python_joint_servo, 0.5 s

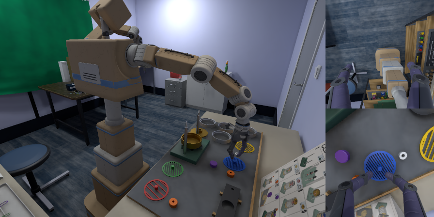R joints 63 83 -121 45 -39 34 99, 140 -750 69, 0 0 -100, 88 -48 0, 27, tips 0 -24 146, 0 20 146. L joints 128 10 -120 90 -68 37 -103, 410 149 353, 0 0 -100, 0 -100 0, 126, tips 0 75 146, 0 -74 147. Torso joints 606. Base. Camera -599 -846 590, 74 55 -38, 59 -81 0
right.servo_j([1.102, 1.441, -2.120, 0.794, -0.676, 0.586, 1.730])
right.gripper.move(0.027)
right.move_thumb(0.000, -0.024, 0.146)
right.move_index(0.000, 0.020, 0.146)
left.servo_j([2.237, 0.177, -2.088, 1.571, -1.188, 0.648, -1.792])
left.gripper.move(0.126)
left.move_thumb(0.000, 0.075, 0.146)
left.move_index(0.000, -0.074, 0.147)
torso.move(0.606)
base.move(0.000, 0.000, 0.000)

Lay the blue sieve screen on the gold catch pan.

right.servo_j([1.066, 1.428, -2.115, 0.790, -0.637, 0.591, 1.761])
right.gripper.move(0.026)
right.move_thumb(0.000, -0.021, 0.147)
right.move_index(0.000, 0.021, 0.147)
left.servo_j([2.236, 0.175, -2.089, 1.569, -1.188, 0.649, -1.793])
